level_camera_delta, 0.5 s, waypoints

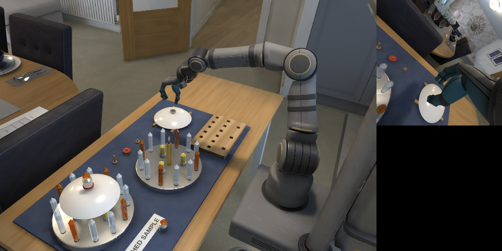R -42 584 970, 0 100 3, -82 -2 57, 37, tips 12 14 105, 20 64 105, 6 64 106. Base. Camera 1607, 2 59 81, 100 -4 0

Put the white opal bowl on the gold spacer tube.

R501562624497500500501t500501500i500500500m500499500 B500500500
